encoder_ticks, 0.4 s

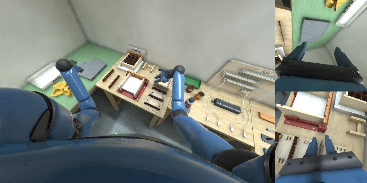R joints -4 29 81 36 -95 94, 637 -52 125, 17 59 -79, 97 5 24, 28. L joints 40 23 114 0 -89 -48, 530 589 261, 57 48 -67, -5 83 55, 94. Torso joints 728. Base. Camera 98 13 771, 51 10 -85, 19 -98 0
2008,2382,2970,2452,968,3116,28,2499,2307,3347,2047,1037,1503,94,728,0,0,2048

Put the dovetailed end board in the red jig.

2065,2379,2917,2481,994,3306,28,2500,2307,3346,2047,1038,1503,94,728,0,0,2048
